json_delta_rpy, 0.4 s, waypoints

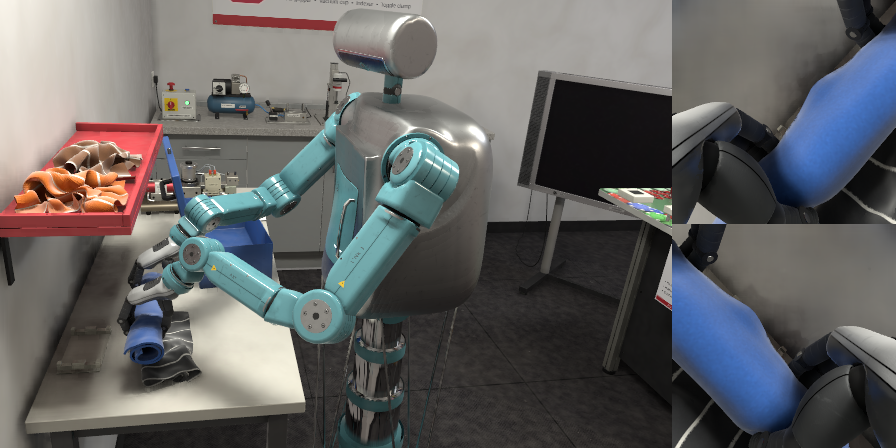R 533 -85 92, 9 1 -100, 99 12 9, 38, tips 15 17 124, 21 70 126, 4 69 125. L 534 75 92, 8 -1 -100, -98 16 -8, 36, tips 16 -18 124, 21 -69 125, 4 -67 125. Base. Camera 405 1156 768, -21 -90 -37, -98 20 6

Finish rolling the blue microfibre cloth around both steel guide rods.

{"right": {"position": {"x": 54.9, "y": 0.4, "z": -0.8}, "rotation": {"roll": 0.4, "pitch": -2.5, "yaw": 0.1}, "grip": 0.24, "thumb": {"thumb_x": 0.9, "thumb_y": 20.0, "thumb_z": -4.0}, "index": {"index_x": -0.8, "index_y": -13.0, "index_z": -3.0}, "middle": {"middle_x": 0.3, "middle_y": -6.6, "middle_z": -1.9}}, "left": {"position": {"x": 54.8, "y": 0.3, "z": -1.2}, "rotation": {"roll": -0.3, "pitch": -3.0, "yaw": 0.0}, "grip": 0.22, "thumb": {"thumb_x": 1.0, "thumb_y": -19.0, "thumb_z": -3.0}, "index": {"index_x": -0.5, "index_y": 12.9, "index_z": -3.4}, "middle": {"middle_x": -0.2, "middle_y": 6.1, "middle_z": -2.5}}}
